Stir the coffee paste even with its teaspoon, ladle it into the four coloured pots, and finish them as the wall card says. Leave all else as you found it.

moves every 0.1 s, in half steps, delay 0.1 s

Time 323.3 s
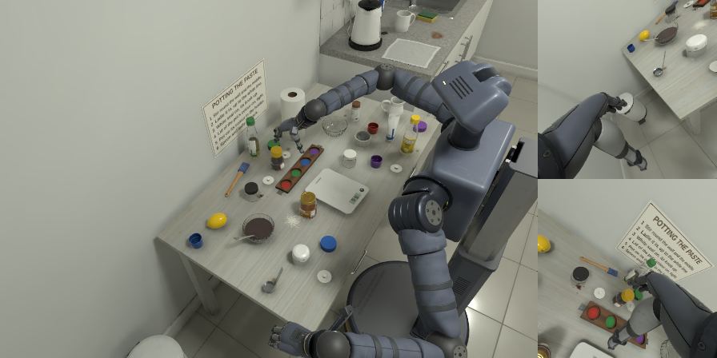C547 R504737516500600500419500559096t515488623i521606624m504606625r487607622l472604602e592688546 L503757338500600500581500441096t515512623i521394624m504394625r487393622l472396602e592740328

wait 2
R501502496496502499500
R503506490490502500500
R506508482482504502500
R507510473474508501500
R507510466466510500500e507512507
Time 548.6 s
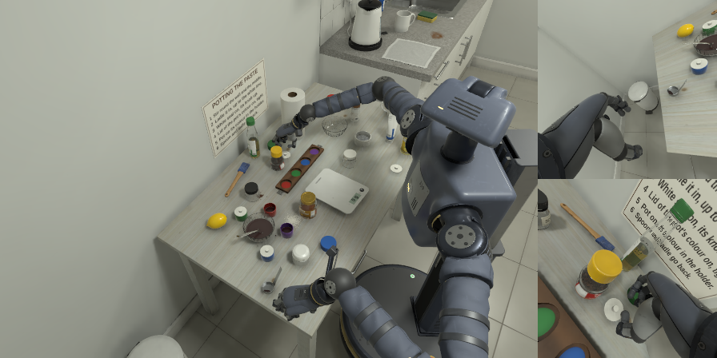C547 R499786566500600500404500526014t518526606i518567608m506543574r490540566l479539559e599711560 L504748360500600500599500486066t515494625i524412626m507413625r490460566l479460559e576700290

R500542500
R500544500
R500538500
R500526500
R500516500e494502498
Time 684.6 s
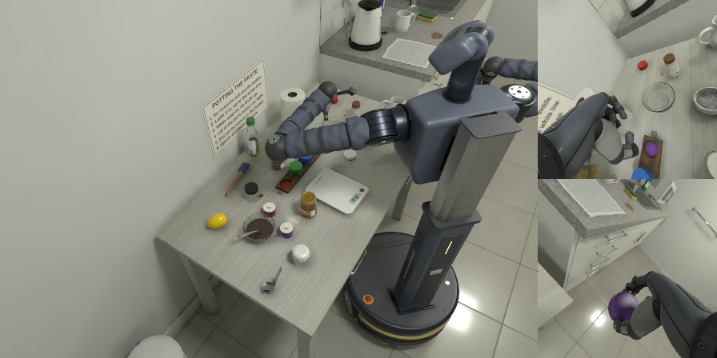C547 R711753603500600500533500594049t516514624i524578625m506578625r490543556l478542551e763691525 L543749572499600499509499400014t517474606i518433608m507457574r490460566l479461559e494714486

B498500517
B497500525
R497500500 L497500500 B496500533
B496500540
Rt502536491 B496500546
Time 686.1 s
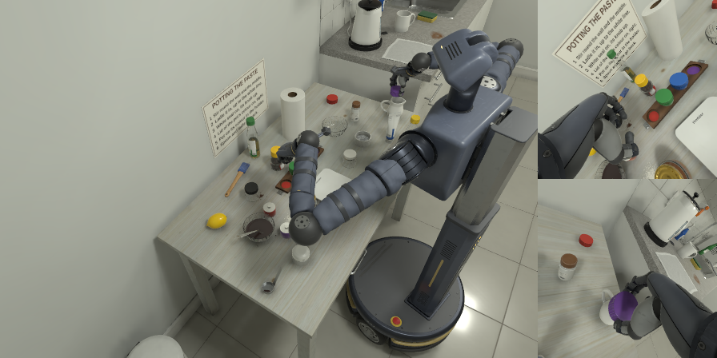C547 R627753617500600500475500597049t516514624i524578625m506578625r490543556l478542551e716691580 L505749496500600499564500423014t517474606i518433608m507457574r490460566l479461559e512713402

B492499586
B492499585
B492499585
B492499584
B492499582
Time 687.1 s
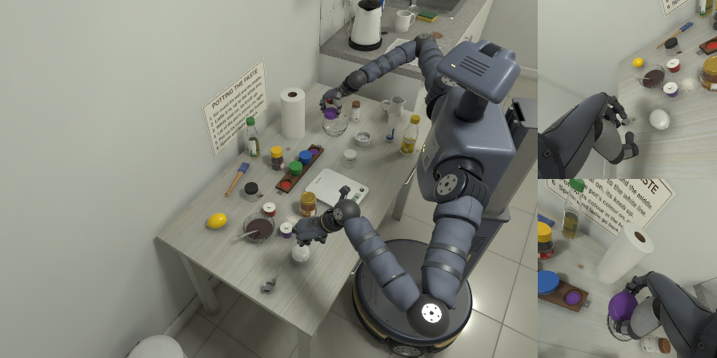C547 R549753581500600500424500565049t516514624i524578625m506578625r490543556l478542551e643691601 L518749412500600500596500474014t517474606i518433608m507457574r490460566l479461559e578713338

R502500501 B495499557
L500500503 B495499552
B496499546
B496499539
B497499532
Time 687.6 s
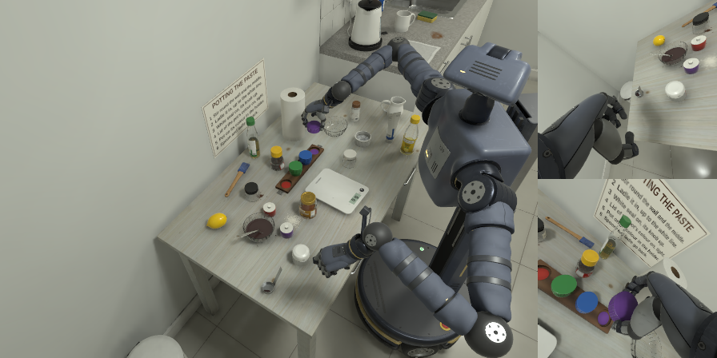C547 R530752560500600500413500549049t516514624i524578625m506578625r490543556l478542551e617691598 L532749388500600500600500493014t517474606i518433608m507457574r490460566l479461559e607713327

R502500501 B498499525
B499499518
L499500502500502500500 B499499512
R500500503 L498500503
hold
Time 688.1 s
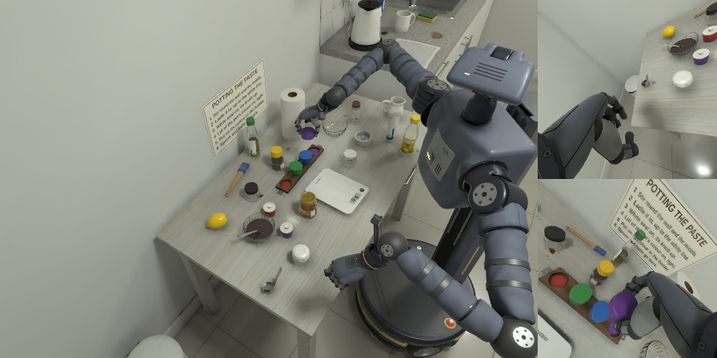C547 R524753551500600500410500543049t516514624i524578625m506578625r490543556l478542551e607691595 L539749381500600500600500499014t517474606i518433608m507457574r490460566l479461559e620713324

hold
hold
hold
R498500489500492500500
R494502474500484500500
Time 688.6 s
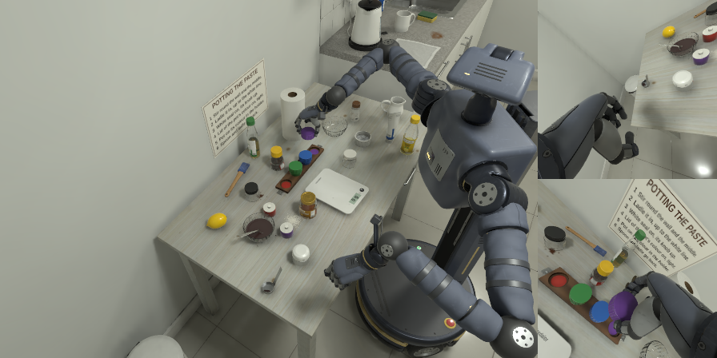C547 R524753552500600500409500542049t516514624i524578625m506578625r490543556l478542551e607691595 L538749381500600500600500499014t517474606i518433608m507457574r490460566l479461559e620714324

R486506451500470500500
R478508428500454500500
R474508410500442500500
R472510399500436500500
R471510393499432502500
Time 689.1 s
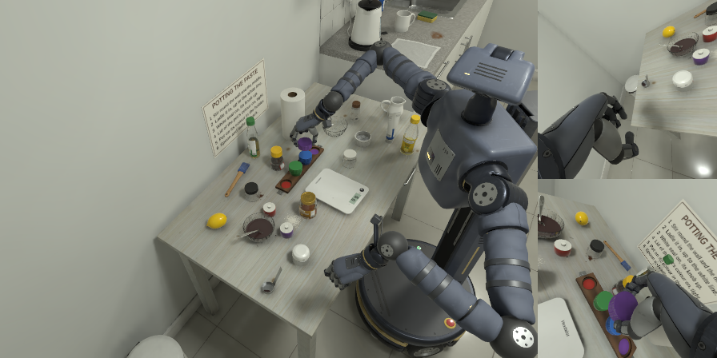C547 R519754534500600501400500505049t516514624i524578625m506578625r490543556l478542551e599691593 L538749381500600500600500499014t517474606i518433608m507457574r490460566l479461559e620714324

R471510390499432502500e430492467 Le500500500
R470510392497432500500e423488457
R470510392498430499500t501536491i499482496m499482494
R470510392500430500500
R470510392499432502500
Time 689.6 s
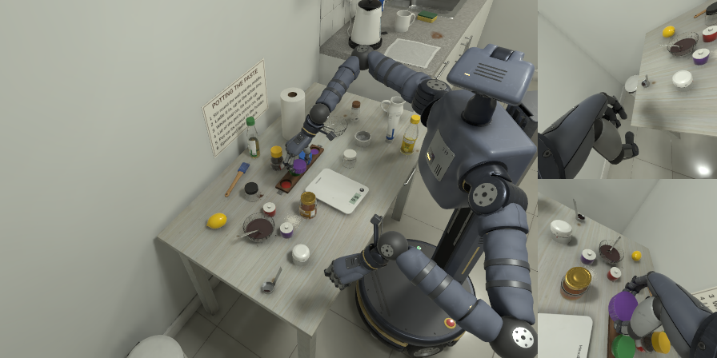C547 R511757505501600501416501445049t515513624i525577625m506578625r490543556l478542551e580689583 L538749381500600500600500499014t517474606i518433608m507457574r490460566l479461559e619714324

R471510393499432502500
R470510395500432500500
R468512393500432500500
R468512393499432502500t504536491i497484497
R472514399499434502500e440542395
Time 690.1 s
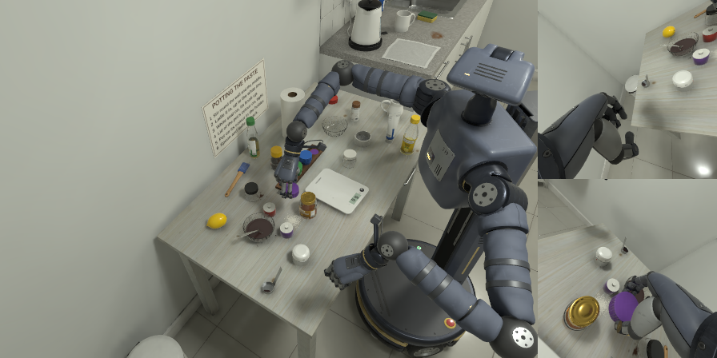C547 R503760477501600501464501407049t514513624i525577625m506578625r490543556l478542551e559692563 L538749381500600500600500499014t517474606i518433608m507457574r490460566l479461559e619714324

R476516406499438502500e448538388
R481520427499452502500
R487524449499468502500
R493522475499484502500
R497516493
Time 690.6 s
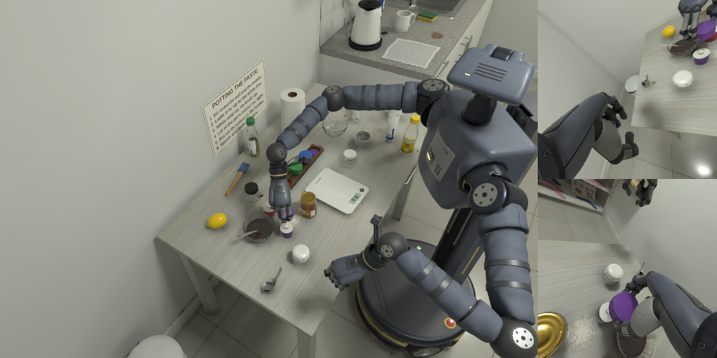C547 R498766457500600500507500400049t515513624i524577625m506578625r490543556l478542551e547702538 L538749381500600500600500499014t517474606i518433608m507457574r490460566l479461559e619714324

R499508502500498500500
hold
R500500500
hold
R502502501
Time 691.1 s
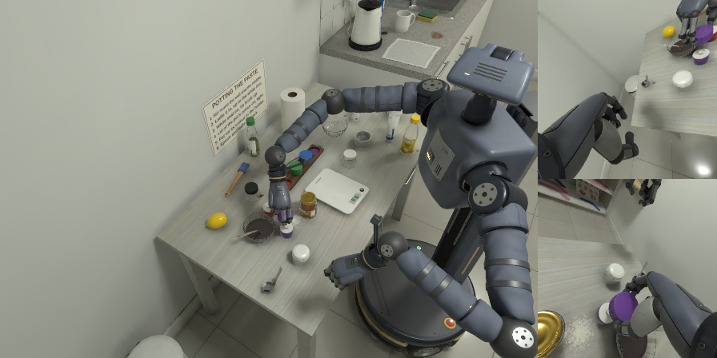C547 R497767457500600500509500400049t515513624i524577625m506578625r490543556l478542551e546704535 L538749381500600500600500499014t517474606i518433608m507457574r490460566l479461559e619714324

R501508498504502501500
R501518496509502501500
R501534491519500501500
R504548488525500503500
R504550488523500502500e491502451
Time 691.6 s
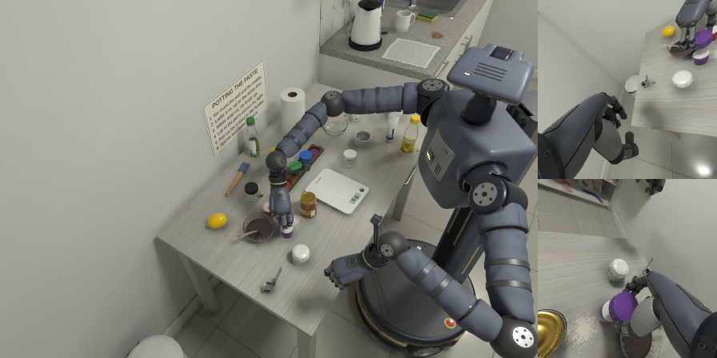C547 R498773456499600510508510401049t515513624i524577625m506578625r490543556l478542551e546704532 L538749381500600500600500499014t517474606i518433608m507457574r490460566l479461559e619714324

R501546491519500501500e494502456
R501536496
R502526501
R501516506
R499508509
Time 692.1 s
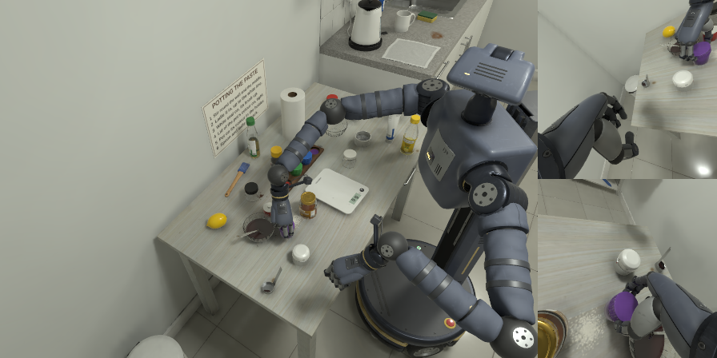C547 R498783455499598521508521402049t515513624i524577625m506578625r490543556l478542551e544706523 L538749381500600500600500499014t517474606i518433608m507457574r490460566l479461559e619713324

R499504509493500500500t505536491i498483497
R499502509486500499500
R500504510480500498500
R500504510475500497500
R500504510478500499500t502536491m500483495
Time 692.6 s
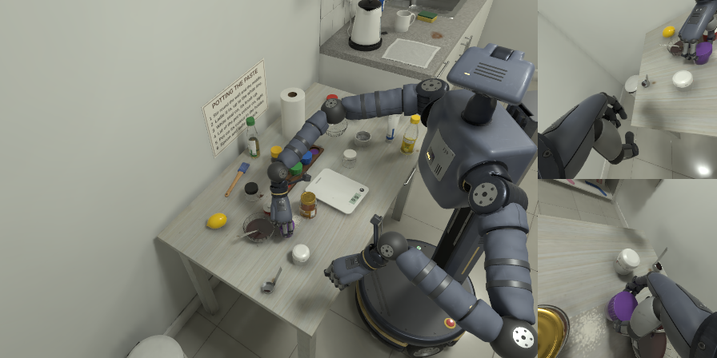C547 R498784457500600509508509401049t517513624i524578625m505578625r490543556l478542551e546710528 L538749381500600500600500499014t517474606i518433608m507457574r490460566l479461559e619713324

R498502506486500499500
hold
hold
Rt501536491
hold
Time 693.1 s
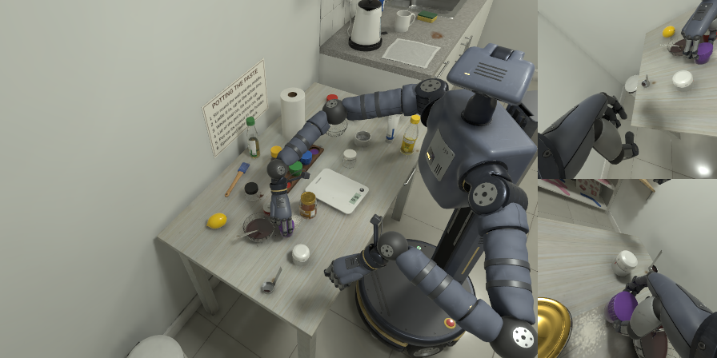C547 R498785457500600500508500400049t517513624i524578625m505578625r490543556l478542551e548714532 L538749381500600500600500499014t517474606i518433608m507457574r490460566l479461559e619713324

R502500501500504500500
R500504500500520500500
R500508500500540500500
R500508500500566500500
R502512501500578503500
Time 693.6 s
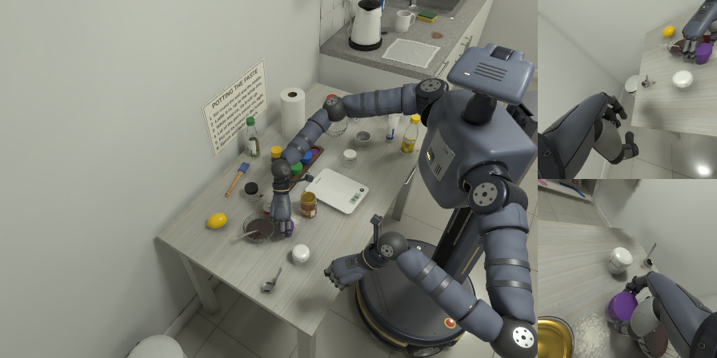C547 R498785457500600501488501401049t515513624i524577625m505578625r490543556l478542551e548713535 L538749381500600500600500499014t517474606i518433608m507457574r490460566l479461559e619713324

R503512500499574502500
R503512500498556499500
R501510498500532497500
hold
hold
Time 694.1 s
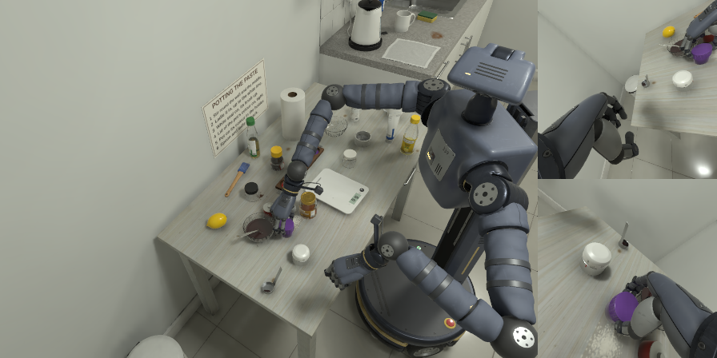C547 R498785457500600500442500418049t514513624i524577625m505578625r490543556l478542551e547702539 L539749381500600500600500499014t517474606i518433608m507457574r490460566l479461559e619713324

hold
hold
hold
Lt500502504i499496506m499500505
Lt500512514i500484515m499498521
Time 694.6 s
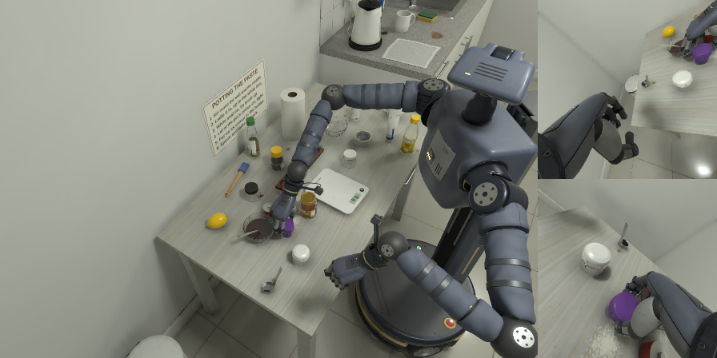C547 R498785457500600500442500419049t514513624i524577625m505578625r490543556l478542551e547702539 L539749381500600500600500499015t517474606i517432608m506457574r490460566l479461559e619713324

Lt500525518i501471516m498478542
Lt500530512i504469508m500445543
Lt498525502i505484501m501447526
Lt498513498i505493499m502465507
Lt498506498i503497499m501484499
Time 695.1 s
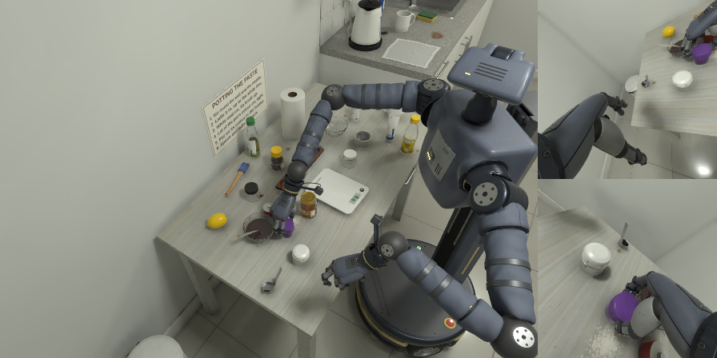C547 R498785457500600500442500419049t514513624i524577625m505578625r490543556l478542551e547702539 L539749381500600500600500499093t516509624i521397625m506405626r490460566l479461559e619713324

Lm500492499
hold
Li501497499
R502508501t505536491 L499500502503500500500t500487502i501504500m500508500
R502502501 L498500506510502500500t500484502i501510500m500513500
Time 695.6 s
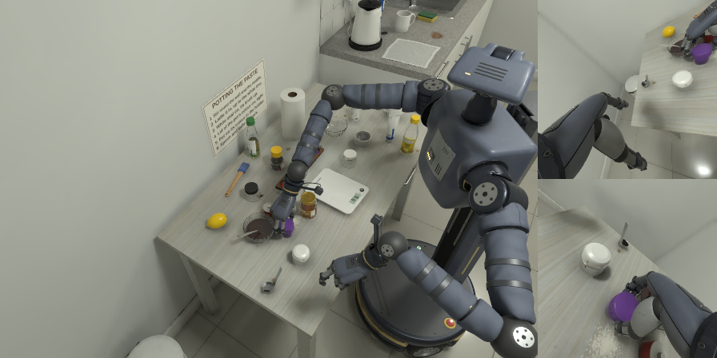C547 R498785457500600500442500419049t514513624i524577625m505578625r490543556l478542551e547702539 L539749381500600500600500499096t515512623i523398625m506394625r490460566l479461559e619713324

R502490501 L495500514520506500500t500491501m500513500
R503470500500498500500 L495498524537510497500t500495500i500505498m500505500
R507448497500494500500 L493494534552514496500t500497500i500500499m500505500
R517432497500488500500 L492494541563518494500t500498500m500502500
R528424495500482500500 L489494546569518493500t500493500i500503500m500505500r500500499l500499499
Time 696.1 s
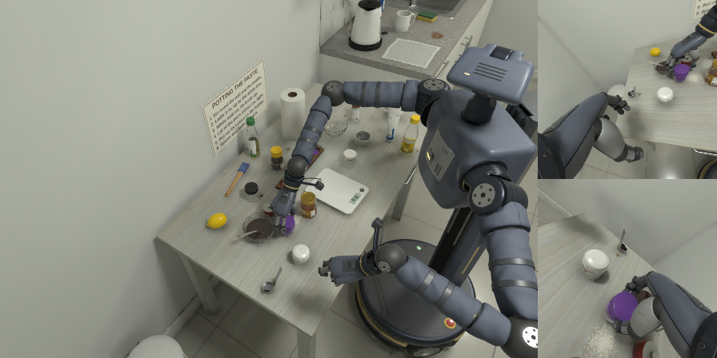C547 R499778457500600500445500417049t516513624i524577625m505578625r490543556l478542551e547699541 L537748388504595530600499490073t515497625i524409625m506409625r490460566l479461559e623711323

R537416493500474500500 L485496548571518490500t500499500i500501500m500501500r500499500l500499500
R545412493500468500500e508458523 L484498550573518488500i500502500r500500501e491530509
R549410491500464500500 L485500551572518485500r500500501e477584535
R550410492501462498500 L485498551570516481500e470616555
R550412492501464498500 L489504553570518479500e465614566
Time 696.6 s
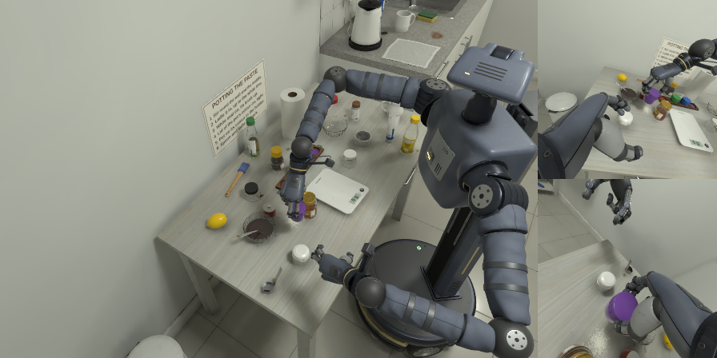C547 R510755455499600500468500405049t516513624i524577625m505578625r490543556l478542551e549689547 L534746403523557579596500473069t515495625i524411625m506411625r490460566l478461559e621721327

R550410492498464499500 L486500557568520478500
R551410490498464499500 L487502559568520475500
R550410492501464498500e502468497 L488502561567520472500
R550410492501464498500t502536490e502464494 L488502561564518470500
R549414491501464498500 L488502561563518467500
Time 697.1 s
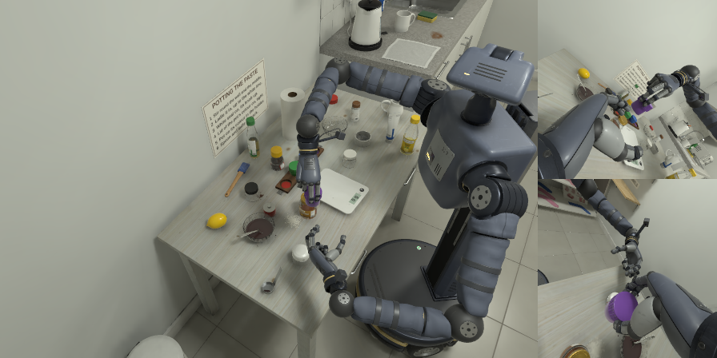C547 R523731453500600500501500400049t516513624i524577625m505578625r490543556l478542551e551681550 L532744419544493590590500456069t515495625i524411625m506411625r490460566l478461559e611748346

R544422490501468498500 L490502562562520466500e474564607
R535436493500474500500 L490504565561520463500e486566628
R524458498498482499500 L492502566558518461500e499560638
R514476501498490499500 L494500567556518459500e506546625
R507490500t501536491i499482496 L496496566555518458500
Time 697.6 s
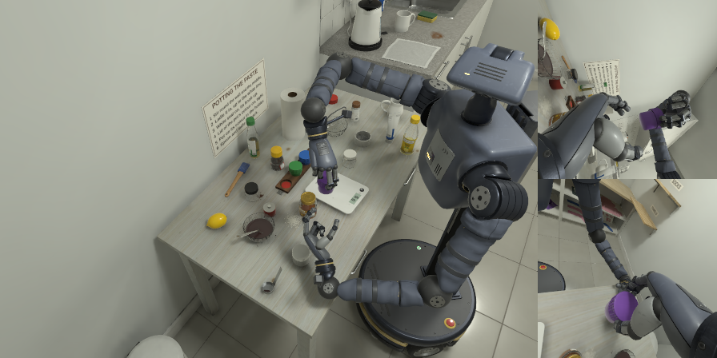C547 R533715451500600500525500403049t516513624i524578626m505578625r490543556l478542551e551675547 L529742434544434561581500441069t515495625i524411625m506411625r490460566l478461559e606764377

R501496498501500498500 L497492559548516461500
L499484549538514468500
L505476538525510479500
L508466526513504489500
L512460518504500495500
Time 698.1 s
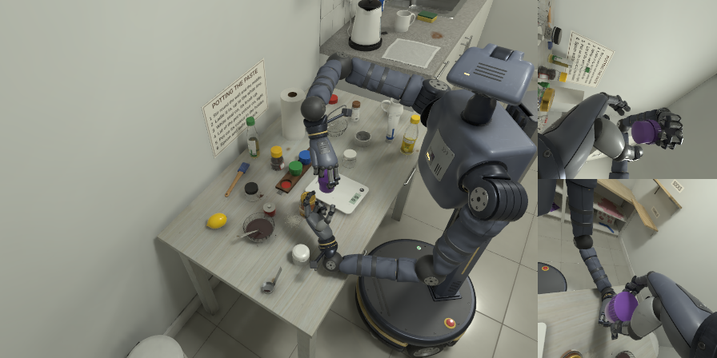C547 R533714451500600500525500403049t514513624i525577625m506578625r490543556l478542551e551675547 L528737446527408528573500431069t515495625i524411625m506411625r490460566l478461559e610770397

L513458512
L512460511
L510464510
L509470509
L505480506
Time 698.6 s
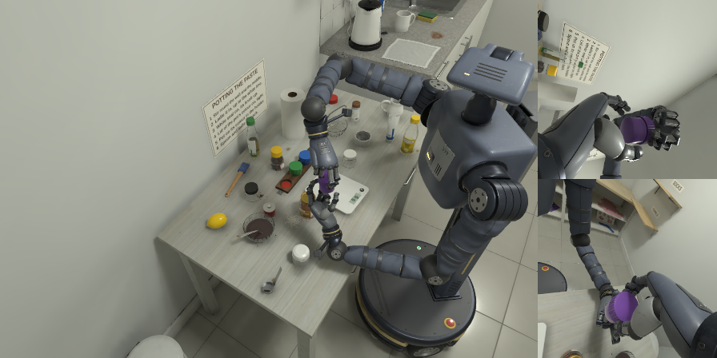C547 R533714451500600500525500403049t514513624i525577625m506578625r490543556l478542551e551675547 L531726449526407527573500432069t515495625i524411625m506411625r490460566l478461559e614771398

Rt504536491 L503488502t500494500i500507500m500507500
Lt500489500i500512500m500512500
Lt500489500i500512500m500512500
Lt500490500i500512500m500512500
Lt500490500i500511500m500511500
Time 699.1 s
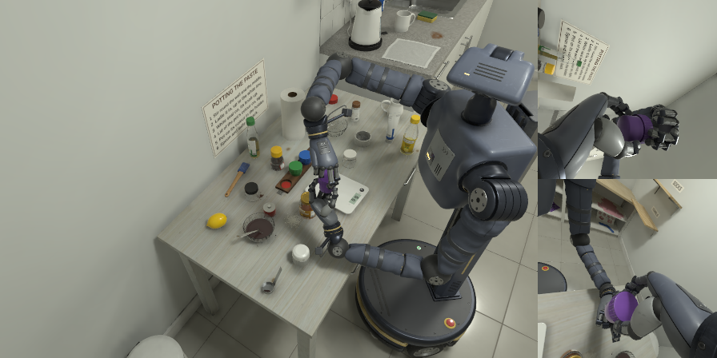C547 R533714451500600500525500403049t515513624i525577625m506578625r490543556l478542551e551675547 L532724450526407528573500432047t515485625i524423625m506423625r490460566l478461559e615771398

Lt500499500i500501500m500501500
Lt501485497i499506498m500506497r500500498l501500499
Lt502472493i498512497m500512495r500500497l501500497
L502500501t503466490i498516496m500516494r500500497
Lt503468491r500500497l500500498
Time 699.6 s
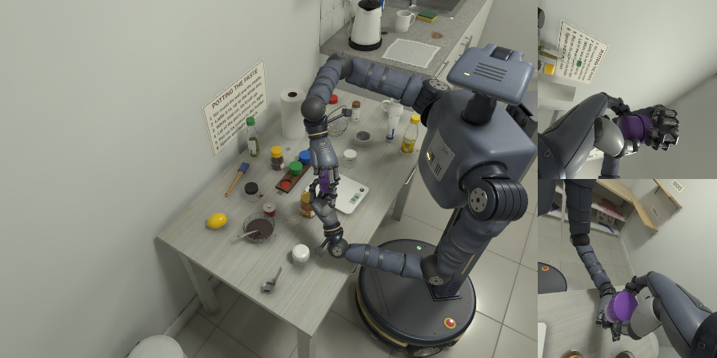C547 R533714451500600500525500403049t515513624i525577625m506578625r490543556l478542551e551675547 L532724450526407528573500432042t515482624i524426625m506424625r490460564l479460557e615771398

Lt503466489i498519495m500519494r500500497l500500498
L500500500r500500497l500499498
Lr500500497l501499498
R501500498500506500500
R501500498500526500500 Lt503466490m499519494r500499497l500499498
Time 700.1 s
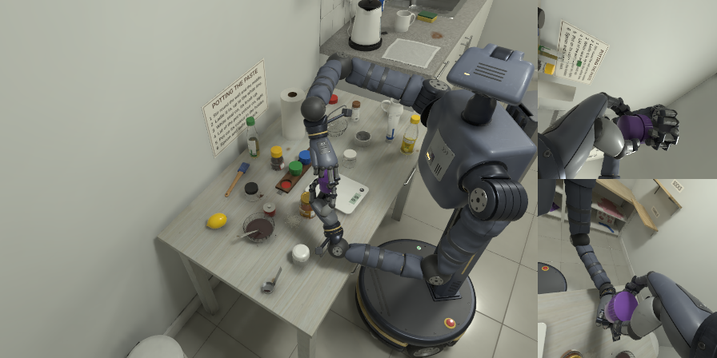C547 R533714451500600500525500403049t515513624i525577625m506578625r490543556l478542551e551675547 L532724450526407527573500432041t516482624i524427625m507425625r490460560l479460554e615771398

R500498500500548500500
R502498501500570503500e527448527
R503500500502582501500e534420517 Lr499499499l500499498e497498493
R502498497500584500500
R501500496500584500500t505537490i497483496 L501500498500500500500
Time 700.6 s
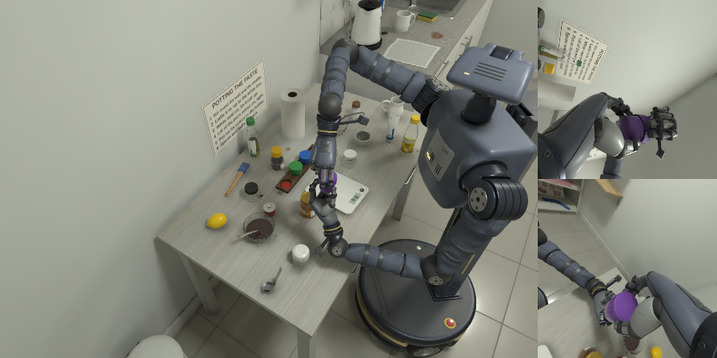C547 R533714451500600501470501404049t514513624i525577625m506578625r490543556l478542551e556664551 L532724450526407527573500431041t516482624i524427625m506425625r490459557l478458551e615771398

R500500497500586500500e523426468 Lt501466490i498518496r500499499
R500500500500588500500
R501500498500590500500
R500500497500594500500e509440420
R498500496500600500500
